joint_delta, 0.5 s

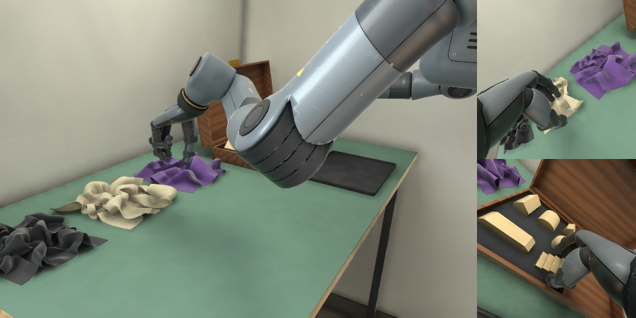R joints 1 43 -11 89 37 -49 10, 542 -435 829, -5 1 -100, 100 0 -5, 43, tips 17 17 124, 26 77 125, 6 76 125, -13 40 66. L joints 29 26 -48 94 8 -70 59, 606 70 909, 1 -2 -100, -100 -1 -1, 40, tips 17 -18 124, 26 -75 124, 6 -75 125, -13 -40 66. Torso joints 761. Base. Camera 42 745 1224, 48 -81 -34, -85 -52 4

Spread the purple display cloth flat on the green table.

R492526524565509448522499t500500500i500499500m500500500r500500501 L500500500500500500500501t500500500i500500500m500500500r500500500 B500500500
